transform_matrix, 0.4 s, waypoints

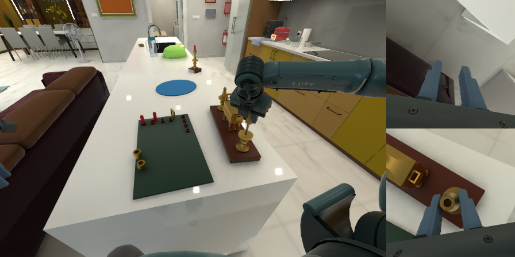R 449 -386 184, 23 -44 -87, -89 -46 0, 24. L 530 361 121, 0 1 -100, -97 -25 0, 27. Base. Head -22 38. Camera 109 -32 487, 73 -29 -62, -37 -93 0
right matrix: 0.401 -0.886 0.232 0.449 -0.769 -0.464 -0.441 -0.386 0.498 -0.001 -0.867 0.184; gripper: 0.024
left matrix: 0.251 -0.968 -0.003 0.530 -0.968 -0.251 0.009 0.361 -0.010 0.000 -1.000 0.121; gripper: 0.027
base: 0.000 0.000 0.000
head: -0.383 0.664

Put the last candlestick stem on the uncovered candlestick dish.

right matrix: 0.401 -0.886 0.232 0.448 -0.768 -0.464 -0.441 -0.386 0.499 -0.001 -0.867 0.175; gripper: 0.000
left matrix: 0.250 -0.968 0.002 0.530 -0.968 -0.250 0.005 0.361 -0.004 -0.003 -1.000 0.121
